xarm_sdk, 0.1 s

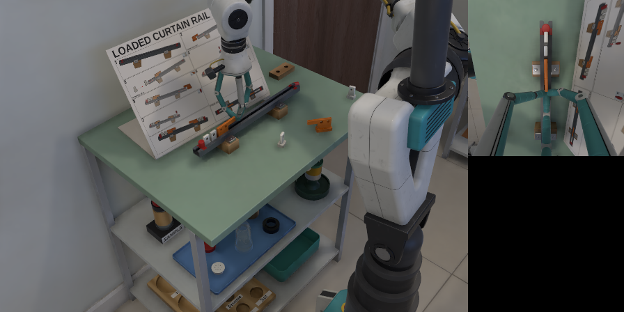R 508 -85 70, 0 0 -100, 82 -57 0, 0, tips 0 -4 199, 5 4 200, -4 4 200. Camera -194 715 864, 50 -56 -66, -77 -64 -4
arm.set_servo_cartesian([507.9, -85.1, 70.3, -179.9, 0.1, 55.6])
arm.set_gripper_position(0)
arm.move_thumb(0.0, -3.5, 199.4)
arm.move_index(5.0, 3.6, 199.6)
arm.move_middle(-3.8, 3.8, 200.3)

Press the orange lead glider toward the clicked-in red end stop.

arm.set_servo_cartesian([508.2, -83.8, 70.2, -179.9, -0.1, 55.6])
arm.move_thumb(0.0, 4.1, 196.6)
arm.move_index(-2.9, -1.7, 195.6)
arm.move_middle(6.1, -3.6, 195.3)
